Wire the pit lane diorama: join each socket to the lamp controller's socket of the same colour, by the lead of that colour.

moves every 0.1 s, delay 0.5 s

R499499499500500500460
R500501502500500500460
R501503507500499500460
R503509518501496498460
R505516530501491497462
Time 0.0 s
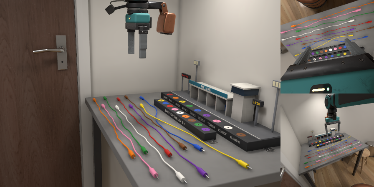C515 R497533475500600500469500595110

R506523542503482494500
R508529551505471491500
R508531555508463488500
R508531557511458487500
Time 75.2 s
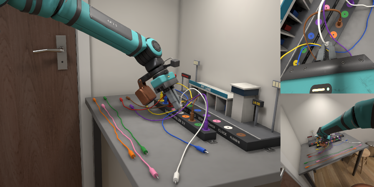C515 R536582487550582471449501414010

hold
hold
R499499499
hold
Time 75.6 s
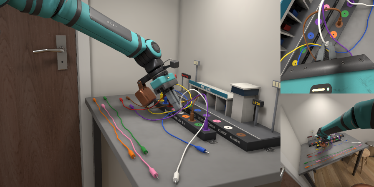C515 R536582487551581470449500414010

R499499499500500500510
R499499499500500500509
hold
hold
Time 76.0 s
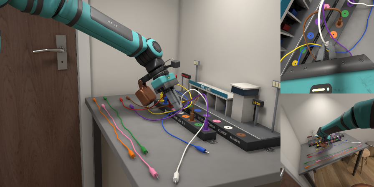C515 R536582487549582471449500414010

hold
hold
hold
R498495500
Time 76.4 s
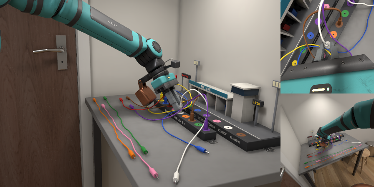C515 R536582487549582471449500414019

R495490502
R488479506
R480467511
R472454516
R465444520501501501500
R457445524504504506500
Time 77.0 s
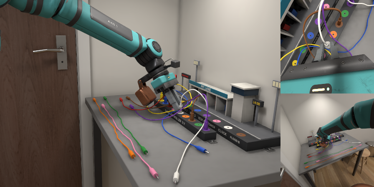C515 R536581487549582471449500414019

R449452530508509512500
R443469535513514518500
R439487539518518523500
R436502541522520526500
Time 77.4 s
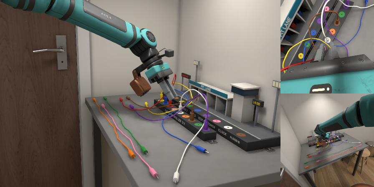C515 R529571491549582471449500414019

R436510542525521527500
R436514542527521526500
R436515542529522525500
R438517542531522523500
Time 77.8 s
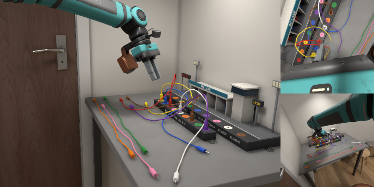C515 R513557501535590475440501420019

R440518543532522521500
R444522546533522519500
R449527550533520517500
R458531549529517514500
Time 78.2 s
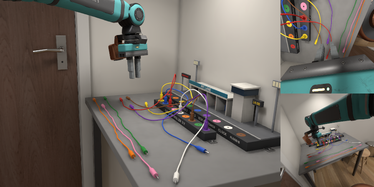C515 R493560515505600496423501436019

R468533546523512510500
R479529538515508506500
R487523528509504503500
R493515517
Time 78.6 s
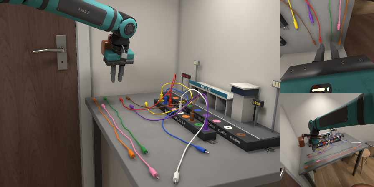C515 R473566529485594532410501456019

hold
hold
R499499500
hold
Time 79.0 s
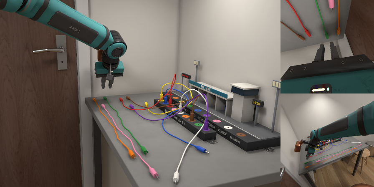C515 R463576544481581555405500469019

hold
R499502500504500501500
R499507502509499503500
R497516505517498505500
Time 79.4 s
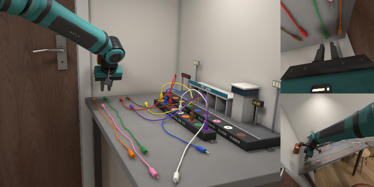C515 R462579547481580557405500469019

R497522507523498507500
R498524505522499507500
R500520502516500505500
R500512500509500503500
R499505499504500501481
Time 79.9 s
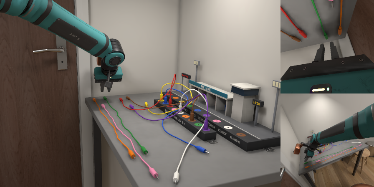C515 R462581548480576561405500469019

hold
hold
hold
hold
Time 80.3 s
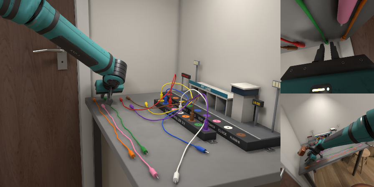C515 R461588550474559576405500467019

hold
R500498499
R500494497
R501487495
R502473490
R504460486498499499500
R505446481495497498500
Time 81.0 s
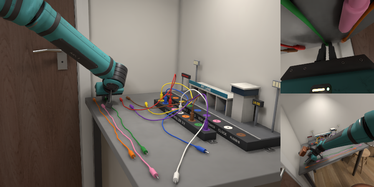C515 R461589550473558577405500467010

R506437478490493496500
R510433474486489494500
R514435469482484491500
R522443462479480489500
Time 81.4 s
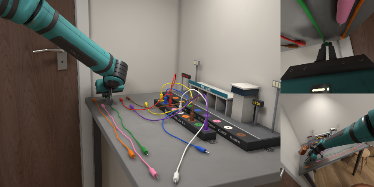C515 R462585548473558577405500467010

R529452455478478487500
R538467449478476486500
R544480445478476484500
R548492444479475483500
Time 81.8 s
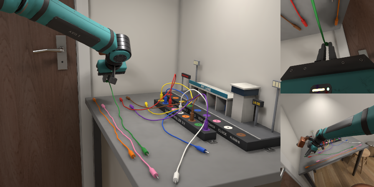C515 R464565541470567568409501460010

R550499443480475481500
R551502443482475480500
R551504443484475478500
R551504443486475477500
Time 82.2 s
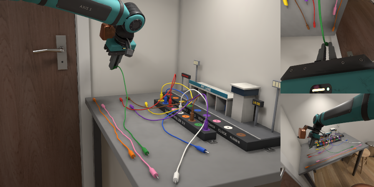C515 R474551527468585542421501438010

R552505443487475476500
R552505443488475475500
R552505443490475475500
R552504443492475474500
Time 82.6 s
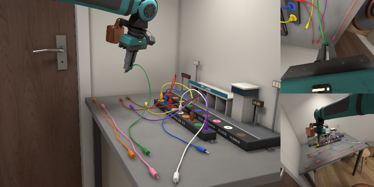C515 R490550509480597516441501419010

R552504443494476475500
R552504443496478477500
R552505445497481481500
R548504449498486486500
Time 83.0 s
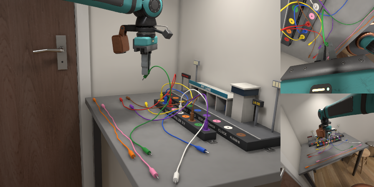C515 R507552491504600500466501406010

R542504455499491490500
R532502466
R521502476
R512501487
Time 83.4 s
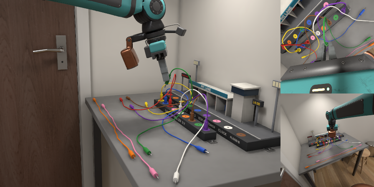C515 R524553473530595498492501400010

hold
hold
hold
hold
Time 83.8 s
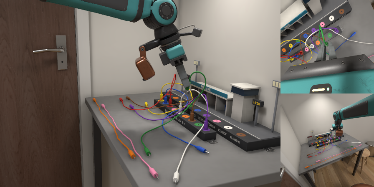C515 R537554459540592501502500400010

hold
hold
hold
hold
